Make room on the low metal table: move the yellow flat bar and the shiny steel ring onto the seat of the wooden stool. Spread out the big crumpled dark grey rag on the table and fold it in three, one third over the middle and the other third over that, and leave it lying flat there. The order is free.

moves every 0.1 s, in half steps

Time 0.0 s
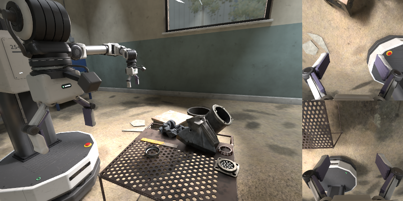C517 R460540317500600500457500410096e398446346 L468554512500600500457500410096e423485575

R498498500500500500497 L497498503
R496492501511510495500 L498496498
R490482502526528490495 L500494490
R485474499538540485500 L506488474
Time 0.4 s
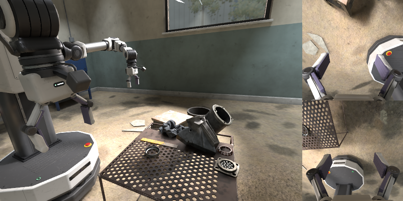C517 R459538317505599511447512416089e396445343 L468553511500600500457500410096e425474573

R485472499542542485500 L513486456500500500495
R488472501544542484497 L519484440
R488470503546542486494 L524482425498500498497
R486470503546542486500 L531480409498500498500
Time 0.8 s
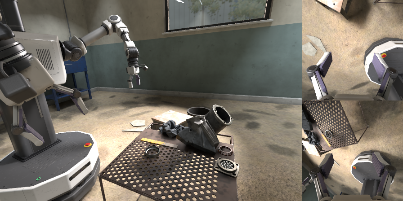C517 R457532318522591536428540444083e388441333 L472551498499600501457501410088e439443547

R486470501546540488497 L535478398498500498496
R488470501546540488500 L537476389
R488470501549540489500 L539474383498500498497
R486468501549538489497 L541474380
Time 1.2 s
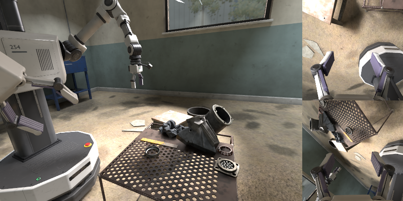C517 R455526318542573554421559482078e378440323 L480546475500600502458502409080e446427507

R486468501549538491494 L541474380496500499496
R488470501548536493500 L541474382
R488468501548536493497 L541474382496500499497
R488468501550536493500 L541474380
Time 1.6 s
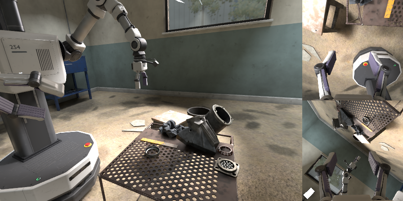C517 R452520318561550561425562524071e369440316 L489542451500600502458502409073e443426476

R488468501550536493497 L539474381496500499496
R488468501550536495500 L541474382
R488468501551536497497 L541474382
R485468499551534497500 L539476389496500501497
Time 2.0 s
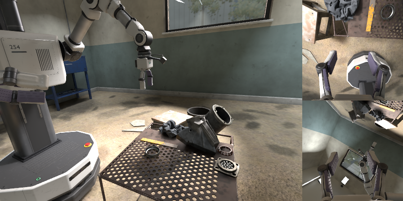C517 R450514317578526557438548563065e361441310 L497537427500600501458501409066e441433456

R485466499551534497496 L536478396496500501495
R485466499551534499500 L532480407
R485464499551534499497 L529480418498500498500
R485466499551534499500 L524482433
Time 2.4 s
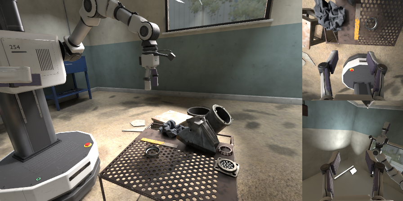C517 R447507317591507542458520588058e353440307 L503534408500600501458501409064e442443445

R485464499549534499500 L519486449
R488472501539524500500 L513490468
R492486502518512500500
R498496500
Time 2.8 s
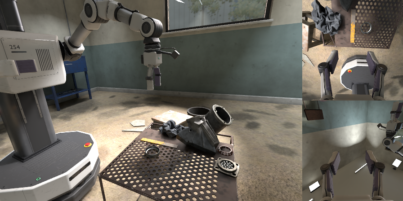C517 R445504316596500528472500596058e348439306 L505532402500600501458501409064e443449442

L498498502
hold
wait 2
R499496504
L499496504
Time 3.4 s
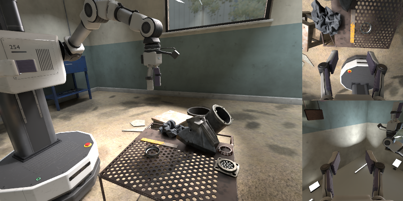C517 R446503316596500529471500596058e348439306 L505532402500600500458500409064e443449442

R499496504
hold
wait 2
R498500502 L498502502
R498508502e506512501 L498508502e504518499
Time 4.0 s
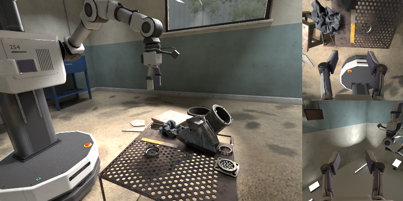C517 R445503317596500529471500596058e348438306 L505532402500600500458500409064e443449442

R498518502e506524501 L498520502e504530499
R498528502e504534501 L498530502e504540499
R498536502e506542501 L500538502e504548499
R498548502e510550500 L498548502e506554499
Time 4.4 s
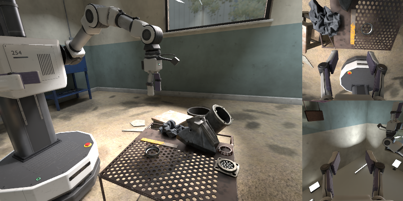C517 R445511317596500529471500596058e348444306 L506539402500600500458500409064e443455442

R500554502e514552499 L498554502e506556499
R500546502e510548500 L498548502e504554499
R498544502e508548500 L498544502e504554499
R498542502e506548501 L498542502e504552499
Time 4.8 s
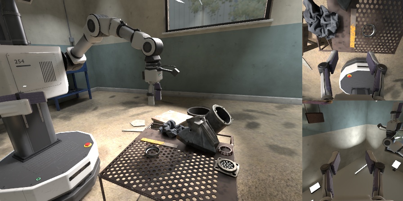C517 R445521317596500529471500596058e349454306 L505550402500600500458500409064e444465442

R498542502e506548501 L498544502e504552499
R498542502e506548501 L498544502e504554499
R498540502e504546501 L498542502e504552499
R498542502e506546501 L498542502e504552499
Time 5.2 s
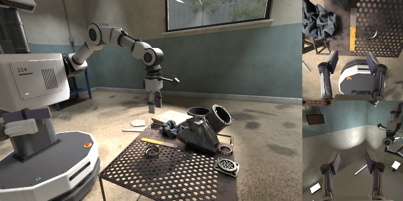C517 R445530317596500529471500596058e349464306 L505559402500600500458500409064e444474442

R498540502e504544501 L498540502e504550499
R500542502e506546501 L498542502e504552499
R500542500e506548501 L500542500e504552499
R498542500e506546501 L500544500e504552499
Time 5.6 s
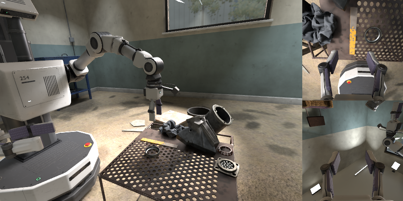C517 R446539317596500529471500596058e349473306 L506568402500600500458500409064e444483442

R498538502e504544501 L498540502e504548499
R498538502e504544501 L498538502e502548500
R498540502e506546501 L498540502e502550500
R498540502e504544501 L498540500e504550499
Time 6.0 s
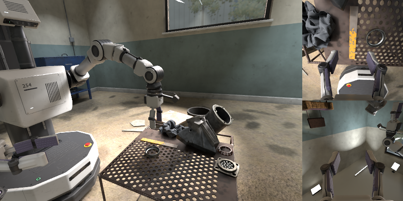C517 R445548317596500529471500596058e349481306 L505577402500600500458500409064e444492442

R500542502e506546501 L498542502e504550499
R500542502e506546501 L500544502e504552499
R500542500e506546501 L500544502e504552499
R498536500e502542502 L498538500e502548500
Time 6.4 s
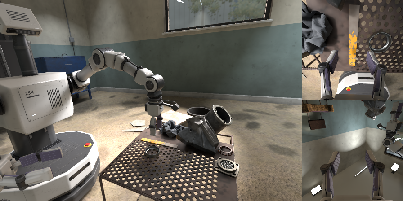C517 R446557317596500529471500596058e349490306 L506586402500600500458500409064e444501442

R498526502e497538503 L498528500e500542500
R498516502e498526502 L498516502e500532500
hold
hold
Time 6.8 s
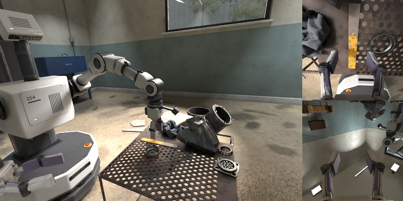C517 R445560317596500529471500596058e348496306 L505589402500600500458500409064e443506442

hold
hold
hold
hold
L502528500498500500486
